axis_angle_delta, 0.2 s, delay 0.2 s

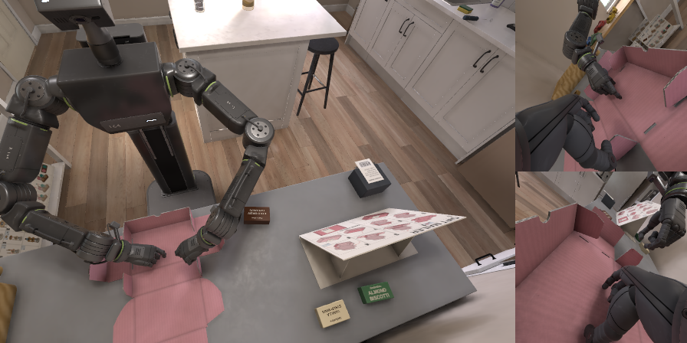R 511 -45 834, 0 0 -100, 27 96 0, 41, tips 10 4 101, 11 78 103, 5 37 62, -8 33 55, -18 33 50. L 566 101 914, 12 -4 -99, 1 100 -4, 21, tips 13 -16 91, 14 -63 91, 5 -36 62, -8 -34 55, -18 -33 50. Base. Camera 787 193 1689, -50 22 -84, 30 95 7

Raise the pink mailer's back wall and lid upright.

right position: -3.7 2.2 0.1; rotation: -0.53 0.60 -0.61 0.1; gripper: 4.6; thumb: 0.2 -0.4 0.1; index: 0.1 0.1 0.0; middle: 0.0 0.0 0.0; ring: 0.0 0.0 0.0; little: 0.0 0.0 0.0
left position: 4.3 0.3 -3.0; rotation: 0.32 -0.95 -0.04 7.5; gripper: 1.4; thumb: 0.0 -0.2 0.0; index: 0.0 0.2 0.1; middle: 0.0 0.0 0.1; ring: 0.0 0.1 0.0; little: -0.1 0.0 0.0
base: 0.0 0.0 0.0
